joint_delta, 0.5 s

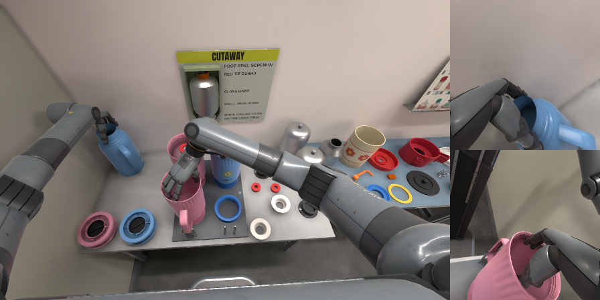R joints 47 13 -54 79 88 -81 -78, 438 115 262, -6 11 -99, -71 69 12, 88, tips 19 3 126, 29 106 123, 6 108 124, -18 106 121. L joints 42 46 -34 49 59 -43 1, 714 461 265, 0 0 -100, -100 -1 0, 92, tips 17 8 123, 28 -98 126, 6 -103 125, -18 -102 121. Torso joints 802. Base. Camera 125 -4 869, 61 -3 -79, -5 -100 0

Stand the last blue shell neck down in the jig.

R501500499500499500501477t498508497i498483501m500479500r502482500 L500500500500500500500493t500497500i501495499m500509500r500509500 B500500500
